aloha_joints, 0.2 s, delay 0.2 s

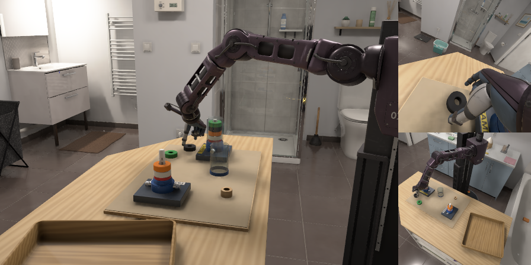R joints 12 103 -96 65 -69 46 -35, -20 -709 871, 1 -22 -97, -100 -4 0, 47, tips 13 -1 105, 13 80 106, 5 37 62, -8 34 55, -18 33 50. Torso joints 680. Base. Camera 1010 12 1282, -80 -53 -29, -55 83 0
[0.214, 1.801, -1.677, 1.142, -1.201, 0.801, -0.619, 0.58, 0.013, -0.001, 0.105, 0.013, 0.080, 0.106, 0.005, 0.037, 0.062, -0.008, 0.034, 0.055, -0.018, 0.033, 0.050, 0.680, 0.000, 0.000, 0.000]

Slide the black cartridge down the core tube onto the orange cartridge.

[0.211, 1.781, -1.684, 1.129, -1.198, 0.792, -0.616, 0.42, 0.013, 0.010, 0.105, 0.013, 0.069, 0.106, 0.005, 0.037, 0.062, -0.008, 0.034, 0.055, -0.018, 0.033, 0.049, 0.680, 0.000, 0.000, 0.000]
